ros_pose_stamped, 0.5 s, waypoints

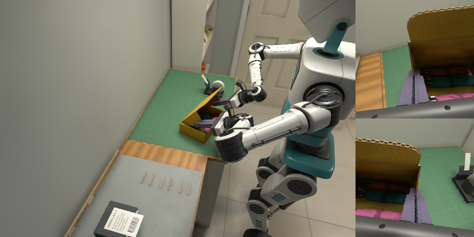R 468 -52 106, 80 -12 -58, -16 -99 -3, 2. L 492 151 103, 88 -8 -46, -8 -100 3, 2. Base. Camera 215 923 851, 34 -67 -66, -89 -46 1
right_pose: {position: {x: 0.4679, y: -0.0516, z: 0.1056}, orientation: {x: 0.887, y: -0.078, z: 0.455, w: 0.025}}
right_gripper: {position: 0.0024}
left_pose: {position: {x: 0.4917, y: 0.1508, z: 0.1034}, orientation: {x: 0.855, y: -0.025, z: 0.516, w: 0.034}}
left_gripper: {position: 0.0024}
base: {forward: 0.0000, left: 0.0000, turn_left: 0.000}

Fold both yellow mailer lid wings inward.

right_pose: {position: {x: 0.4679, y: -0.0506, z: 0.1059}, orientation: {x: 0.887, y: -0.078, z: 0.454, w: 0.025}}
right_gripper: {position: 0.0424}
left_pose: {position: {x: 0.4918, y: 0.1504, z: 0.1031}, orientation: {x: 0.857, y: -0.026, z: 0.514, w: 0.031}}
left_gripper: {position: 0.0031}
base: {forward: 0.0000, left: 0.0001, turn_left: 0.000}
